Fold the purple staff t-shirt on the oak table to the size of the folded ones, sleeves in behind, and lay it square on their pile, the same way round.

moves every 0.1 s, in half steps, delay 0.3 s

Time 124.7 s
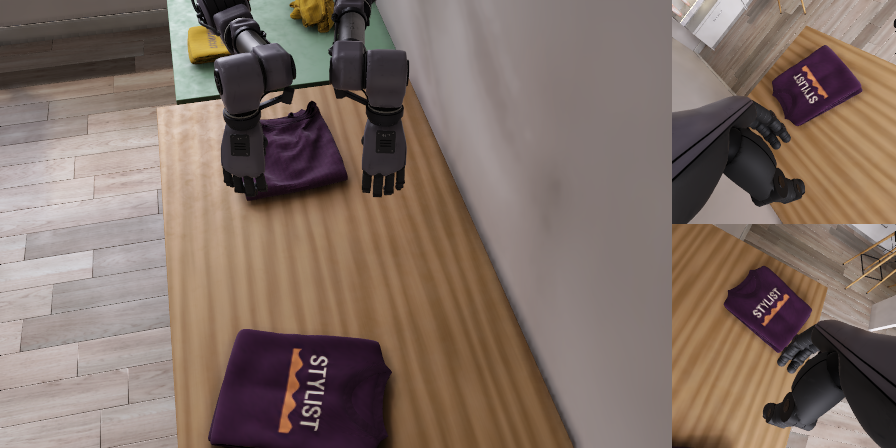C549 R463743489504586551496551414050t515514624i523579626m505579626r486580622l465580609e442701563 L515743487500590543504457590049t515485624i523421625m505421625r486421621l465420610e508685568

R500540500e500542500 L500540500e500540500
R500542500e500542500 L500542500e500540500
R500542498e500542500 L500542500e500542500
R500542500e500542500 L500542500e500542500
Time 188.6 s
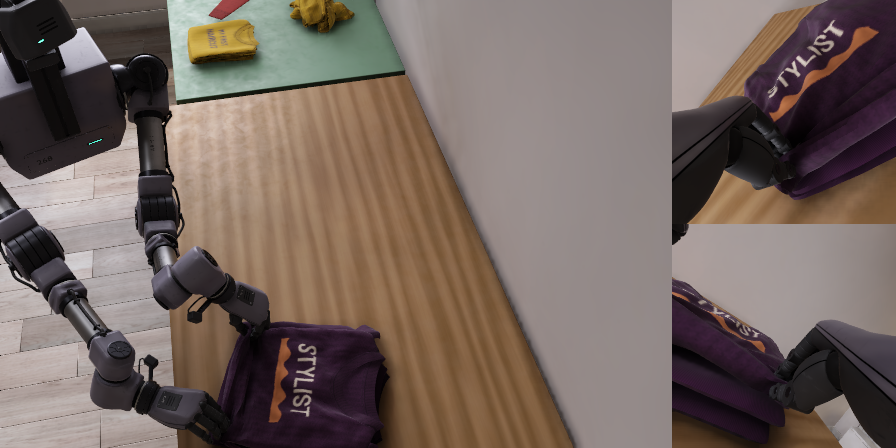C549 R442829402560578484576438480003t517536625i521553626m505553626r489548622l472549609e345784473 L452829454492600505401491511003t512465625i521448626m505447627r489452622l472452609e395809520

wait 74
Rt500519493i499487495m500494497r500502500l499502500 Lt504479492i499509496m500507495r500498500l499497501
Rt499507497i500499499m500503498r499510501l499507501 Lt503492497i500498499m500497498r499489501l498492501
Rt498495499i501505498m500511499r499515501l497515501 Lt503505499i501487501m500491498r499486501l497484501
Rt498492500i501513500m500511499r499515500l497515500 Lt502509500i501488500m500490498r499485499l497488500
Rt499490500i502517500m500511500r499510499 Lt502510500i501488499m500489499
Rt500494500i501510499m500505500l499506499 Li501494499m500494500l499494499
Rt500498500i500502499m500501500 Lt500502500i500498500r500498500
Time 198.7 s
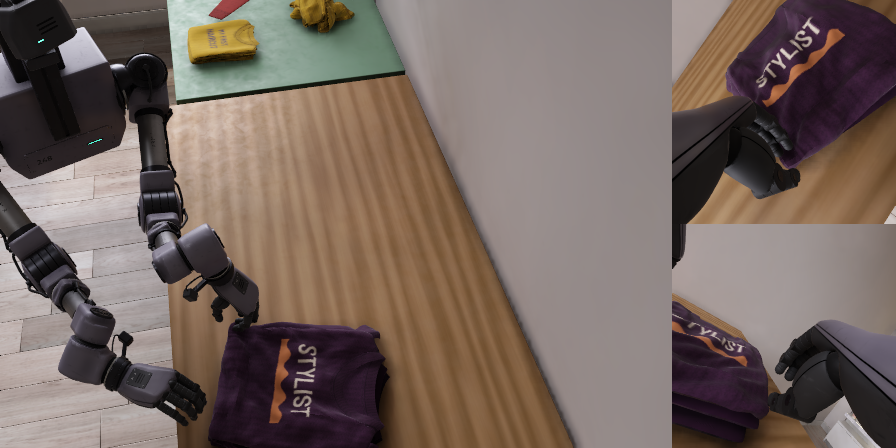C549 R430812405560577480573437475024t515527624i522566625m505566625r488566622l468567609e342812485 L442816455465593507409464519024t515473624i522433625m505434625r488434622l468433609e399800517

R502470502496508500500 L523460490498508496500
R502472500496510500500 L527462487497506494500
R500472500496510500500 L529462485495506494500
R500478500496510500500 L529466487495506494500
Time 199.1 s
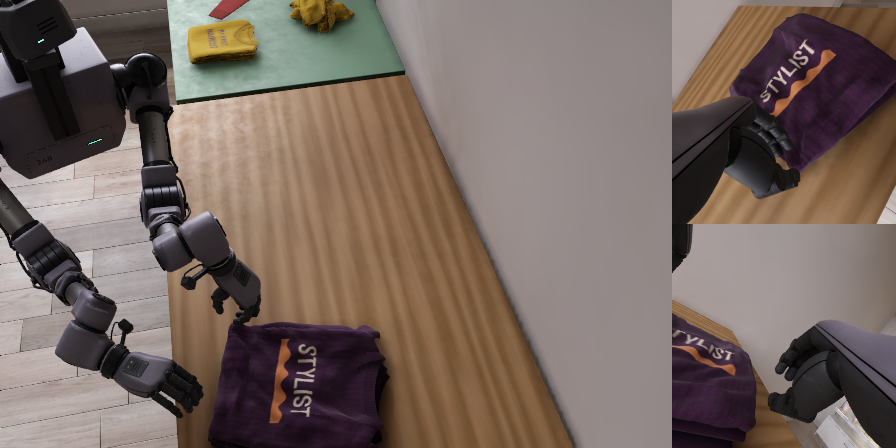C549 R429805405559577476572437471024t515527624i522566625m505566625r488566622l468567609e344811487 L444807453466594507410466526024t515473624i522433625m505434625r488434622l468433609e403793515

R500482500496508500500 L529468489495504494500
R500484500498508500500 L525470489495502494500
R500484500498508500500 L523472490495502494500
R502490500 L517482492497502494500
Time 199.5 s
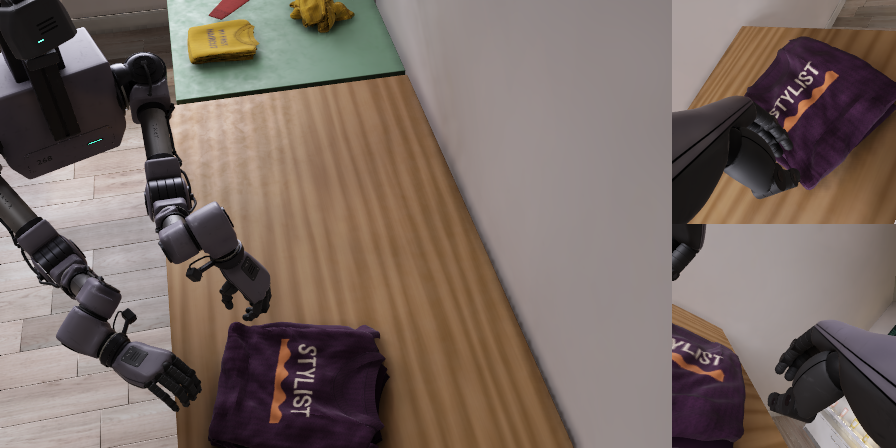C549 R430799405557576469570436468024t515527624i522566625m505566625r488566622l468567609e347810489 L451799450471595506410470531024t515473624i522433625m505434625r488434622l468433609e407786514

R502496500498502502500
R500500500
R498502500500500500500
hold
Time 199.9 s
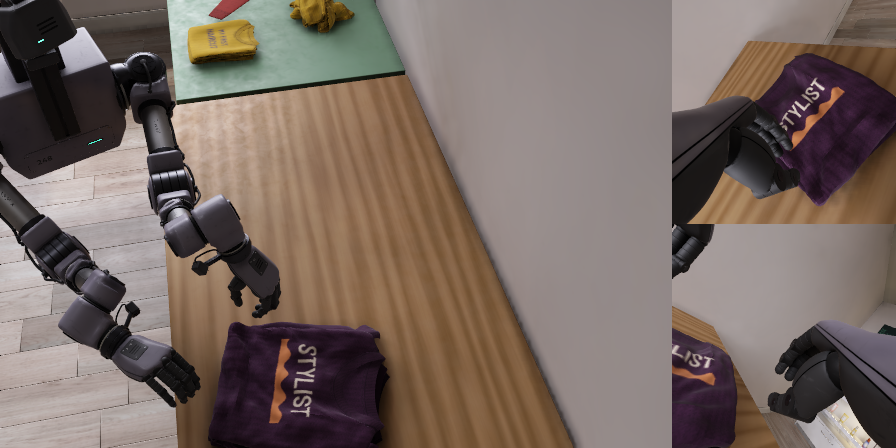C549 R430797405555576466568435466024t515527624i522566625m505566625r488566622l468567609e348809490 L455794448474597504409474533024t515473624i522433625m505434625r488434622l468433609e409782514

R500500500
B502504501
B505512502
B509523504
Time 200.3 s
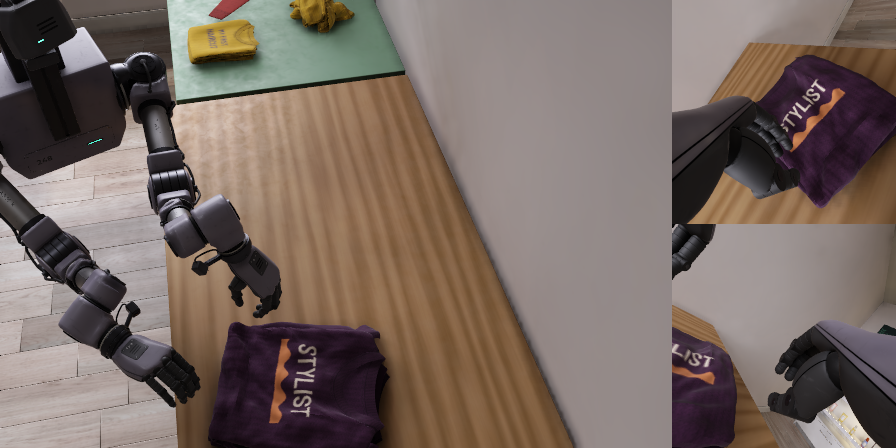C549 R429797405555576465569436466024t515527624i522566625m505566625r488566622l468567609e348810490 L455794448474597504409474533024t515473624i522433625m505434625r488434622l468433609e409782514

B514533505
B518543507
B521551508
B523555509
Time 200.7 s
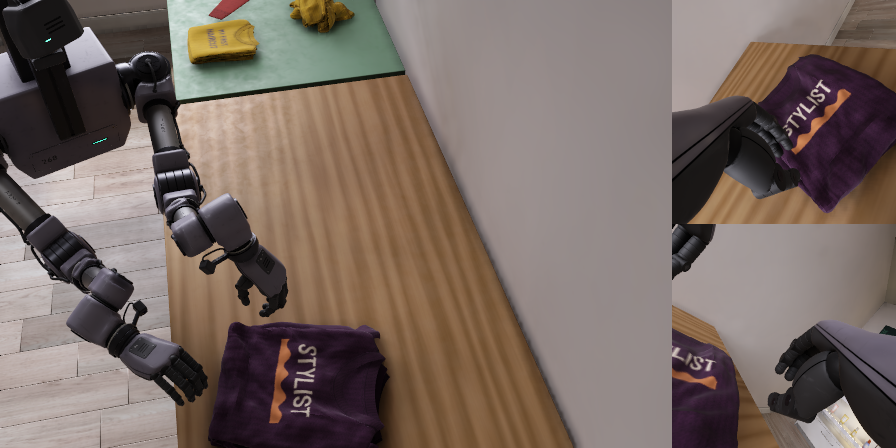C549 R437797407555576466569436467024t515527624i522566625m505566625r488566622l468567609e358810492 L463794450474597504409474532024t515473624i522433625m505434625r488434622l468433609e419782516

B525559510
B525560510
B525559510
B523556510
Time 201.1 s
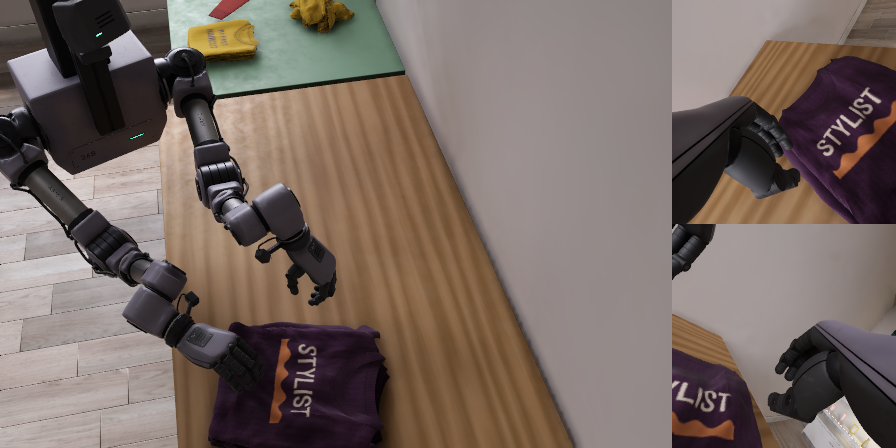C549 R466797414556576467570436468024t515527624i522566625m505566625r488566622l468567609e386810497 L490794458474597503408474530024t515473624i522433625m505434625r488434622l468433609e446782523

B522552509
B519545507
B516538506
B511527505
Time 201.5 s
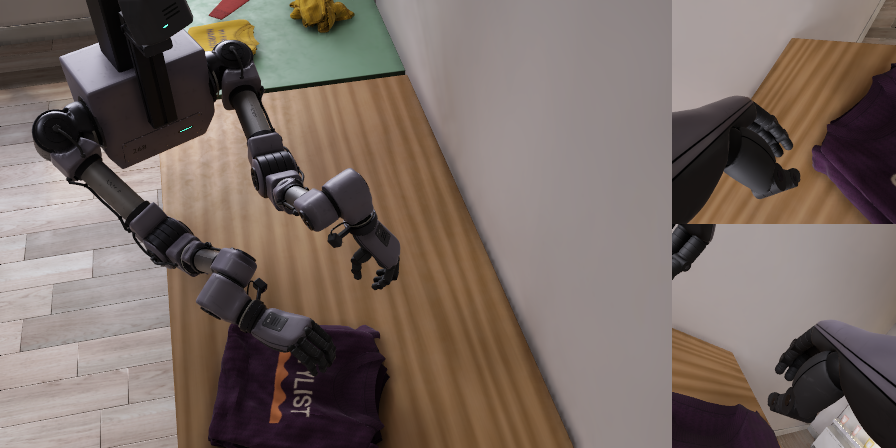C549 R499797423557576469571436470024t515527624i522566625m505566625r488566622l468567609e415810503 L522794467474597503407474527024t515473624i522433625m505434625r488434622l468433609e474782531

B507517503
B503507501
hold
hold
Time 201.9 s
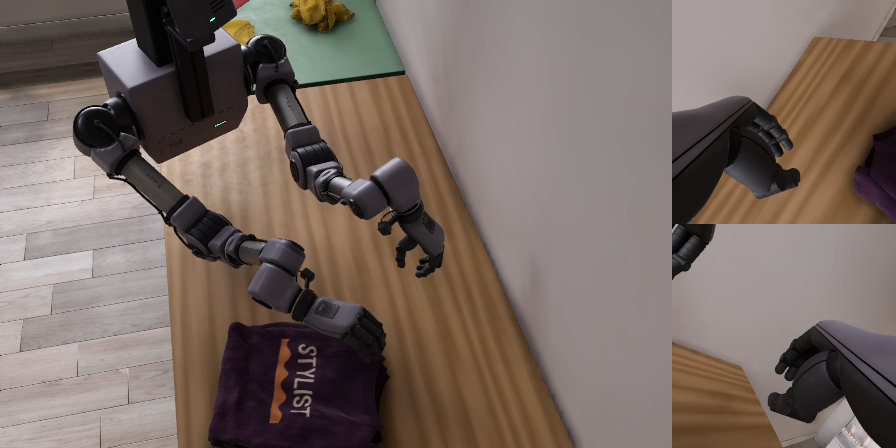C549 R518797428557576470571436472024t515527624i522566625m505566625r488566622l468567609e430810507 L540794473474597502407474526024t515473624i522433625m505434625r488434622l468433609e488782535

hold
hold
hold
hold
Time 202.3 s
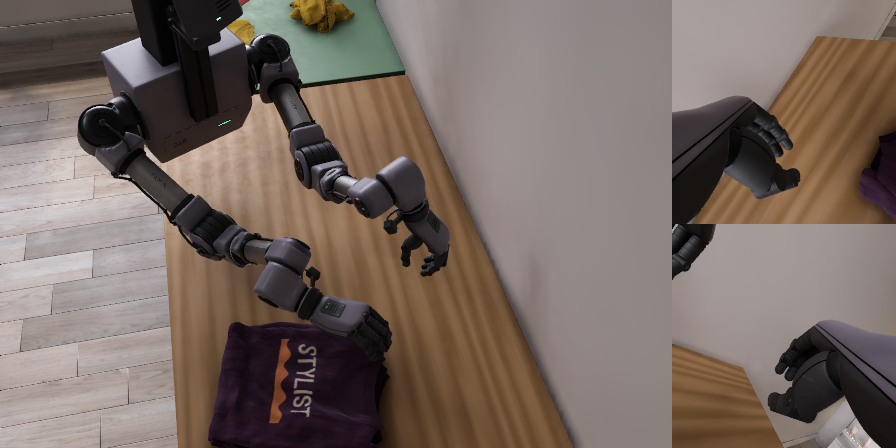C549 R518797428557576470571436472024t515527624i522566625m505566625r488566622l468567609e430810507 L540794473474597502407474526024t515473624i522433625m505434625r488434622l468433609e488782535

hold
R500496500 L500496500
R500486500e500486500 L500486500e500486500
R500470500e500470500 L500470500e500470500
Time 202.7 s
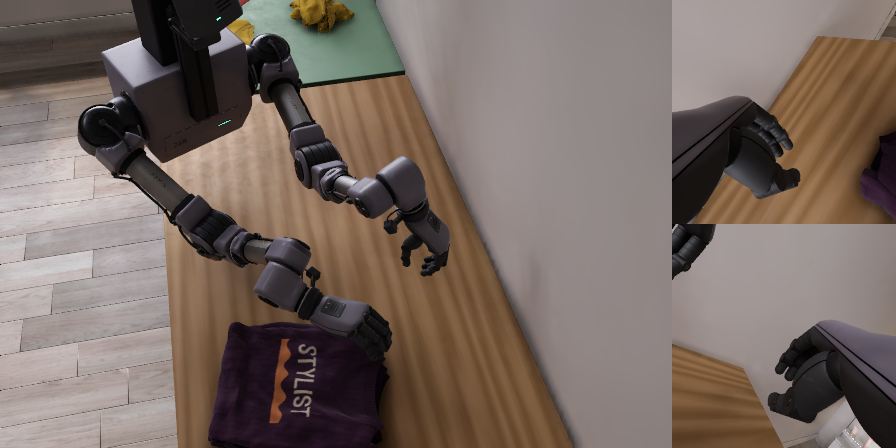C549 R518797428557576470571436472024t515527624i522566625m505566625r488566622l468567609e430810507 L540794473474597502407474526024t515473624i522433625m505434625r488434622l468433609e488782535

R500456500e500458500 L500456500e500458500
R500448500e502452498 L500446500e502450500
R500448500e502452498 L500448500e502450500
R500458500e500458500 L502458500e500456500
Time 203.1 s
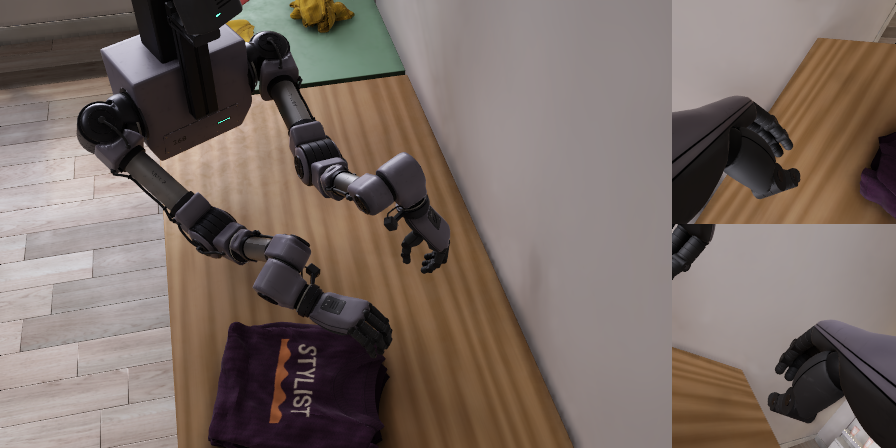C549 R518792428557576470571436472024t515527624i522566625m505566625r488566622l468567609e430804507 L540790473474597502407474525024t515473624i522433625m505434625r488434622l468433609e488776535

R500462500e500460500 L500460500e500458500
R500460500e500458500 L500458500e500458500
R500458500e500458500 L500458498e500458500
R500458500e500458500 L500458500e500458500
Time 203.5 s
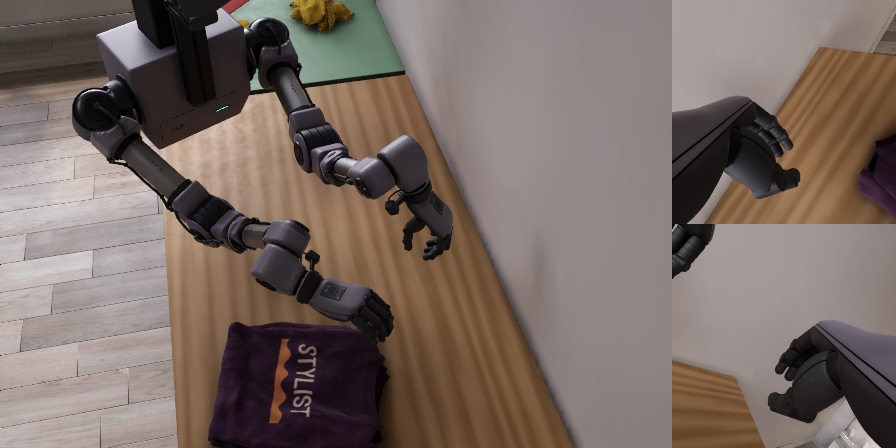C549 R518781428557576470571436472024t515527624i522566625m505566625r488566622l468567609e430794507 L540778474474597502407474525024t515473624i522433625m505434625r488434622l468433609e489766535

R500460500e500460500 L500460500e500460500
R500470500e498464502 L500470500e498468500
R500484500e498476502 L500484500e498482500
hold
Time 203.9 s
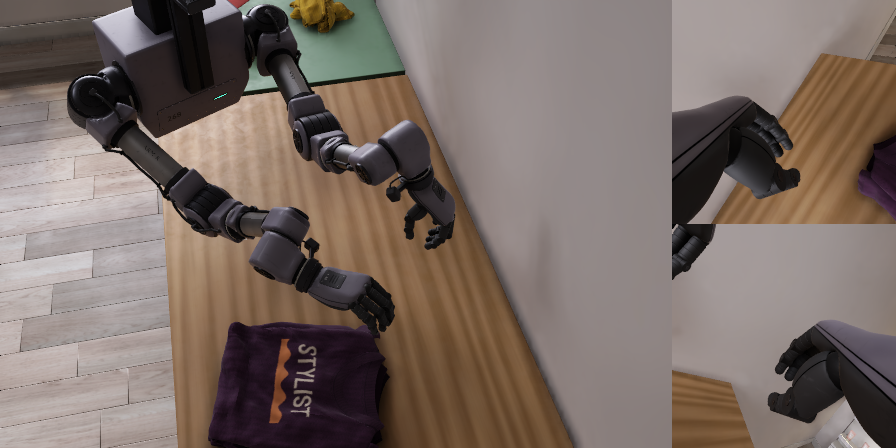C549 R518773428557576470571436472024t515527624i522566625m505566625r488566622l468567609e430785507 L540770473474597502407474526024t515473624i522433625m505434625r488434622l468433609e489757535

hold
hold
hold
R496500500 L500502498500504498500t500501500i500499500m500499500r500499500l500499500
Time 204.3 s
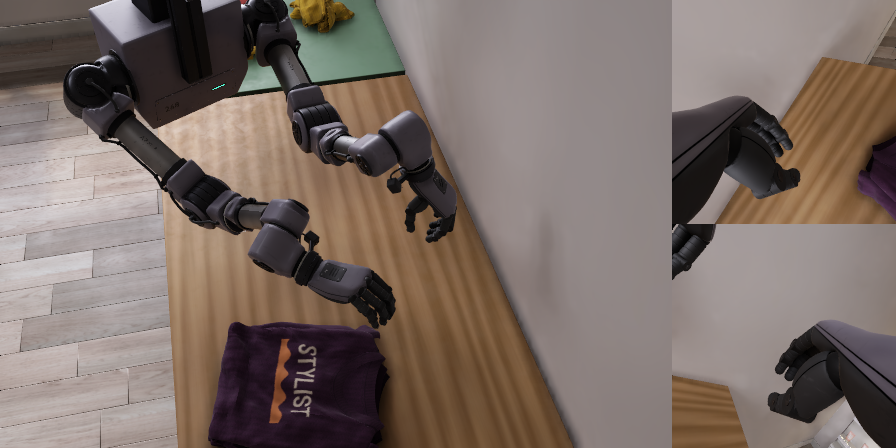C549 R518770428557577470571436472024t515527624i522566625m505566625r488566622l468567609e430782507 L540767473474597502407475526024t515473624i522433625m505434625r488434622l468433609e488755536

R492504503500500502500 L498506496500508498500t500504500i500496500m500495500r500495500l499495500
R490506503502498504500 L495508494500512498500t500508500i501492500m500492500r499492500l498492500
R488506503 L497508492500516496500t500510500i501490500m500490500r499490500l498490500
R486506501500498504500 L497510490499518494500t500511500i501489500m500489500r499489500l498492500
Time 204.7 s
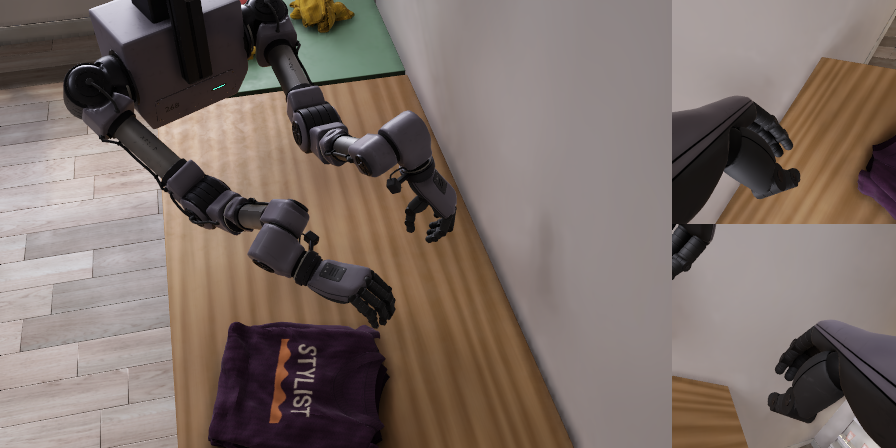C549 R518770428557576470571436472024t515527624i522566625m505566625r487566622l468567609e430783507 L540767473475597503407475527025t515473624i522433625m505433625r487433622l468432609e488756536

R484510504502498504500 L495512490499518494500t500511500i501489500m500489500r499489500l498490500
R480510504502498504500 L493516489497520492500t500511500i501490500m500490500r499490500l498493501
R478512504503498506500 L493518489497524492500
R478512504503498506500 L491518489497526492500t500504500
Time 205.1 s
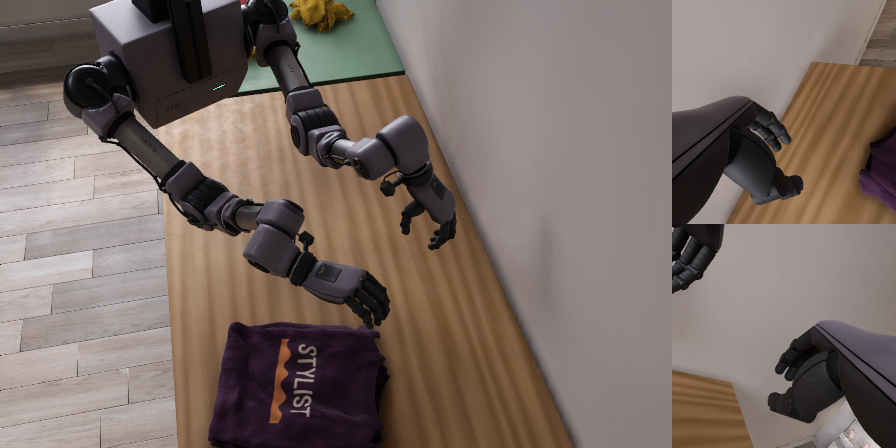C549 R515771429555578472574438472024t515527624i522566625m505566625r488566622l468567609e429784507 L539769472479598505410478538049t515485624i523421626m505421625r486421622l465421609e487758536

R479512506503498508500 L491520487497528492500l500498500
R475514507505498508500 L489522487497528492500
R473514507505498508500 L487526487495530492500
R470514505503496508500 L485528487493532491500
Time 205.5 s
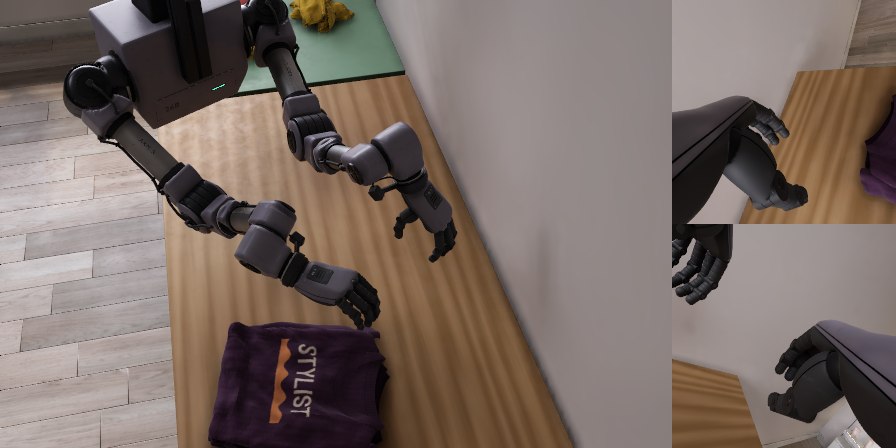C549 R510774430553581474576441472024t515527624i522566625m505566625r488566622l468567609e427787507 L538773469485599507418484555066t515494624i524413626m505413625r486413622l464415610e484763536

R470516505503496508500 L485528487493530491500
R471516507505496510500 L485530487493532493500
R471514507505496510500 L483532488493532493500
R469514507505498510500 L483532490491532493500
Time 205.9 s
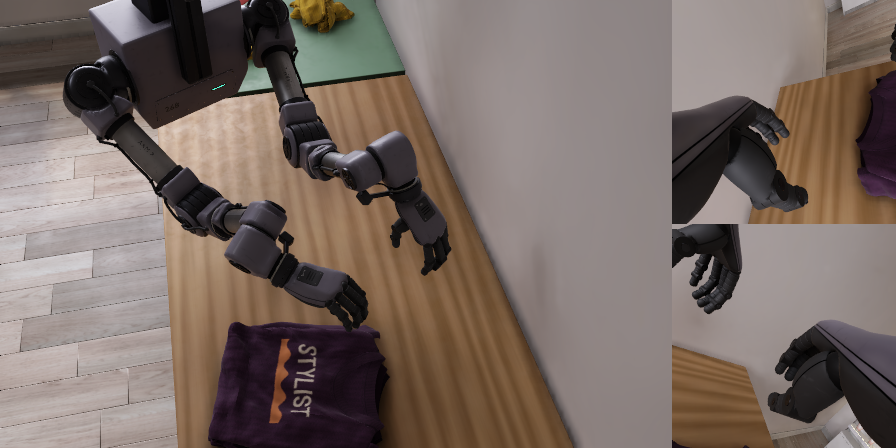C549 R504777432548584477580447472024t515527624i522566625m505566625r488566622l468567609e424790507 L535779466494600505432492573066t515494624i524413626m505413625r486413622l463413610e481771538

R467516507505498510500 L481534490489532493500
R467518507505496510500 L481536490489532495500
R467516507503496510500 L479536490489532495500
R469514507503496510500 L475534492487532495500
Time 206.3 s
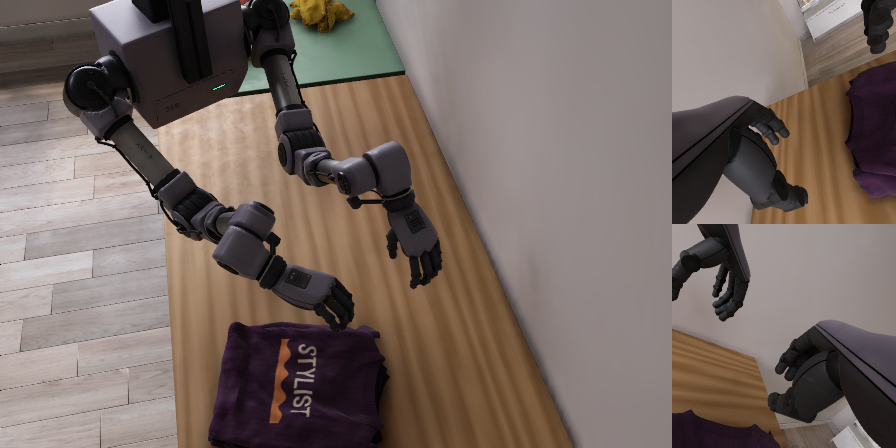C549 R497781434543588481584453472024t515527624i522566625m505566625r488566622l468567609e421792506 L532786463500600500451500587066t515494624i524413626m505413625r486413622l463413610e478778540

R467514507505496512500 L471536493488534497500
R467514507505496512500 L467536493486536499500
R469514507505498510500 L467536495486536499500
R469514507505498510500 L466536497488534499500
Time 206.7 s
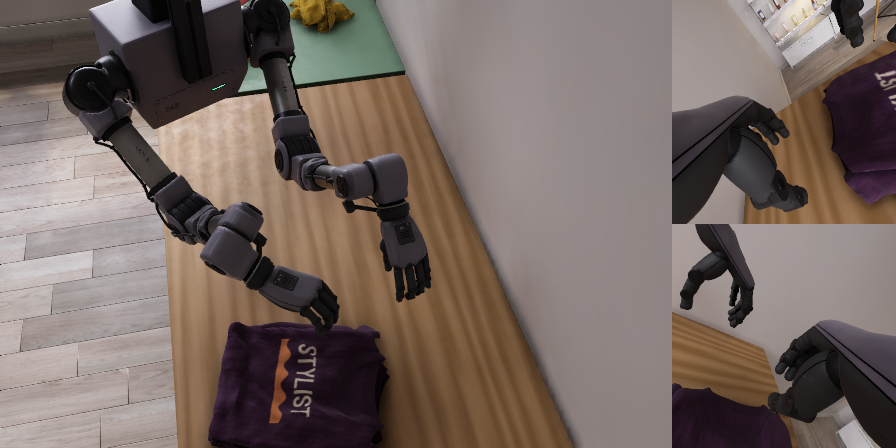C549 R490785436537592485588460473024t515527624i522566625m505566625r487566622l468567609e418795505 L527794461503600491474509596066t515494624i524413626m505413625r486413622l463413610e476786544

R469514507505496512500 L466536497488532499500
R469512507503496510500 L465536495488528501500
R473510507503498510500 L469536495488524501500
R472510505505498510500 L472538497490522501500
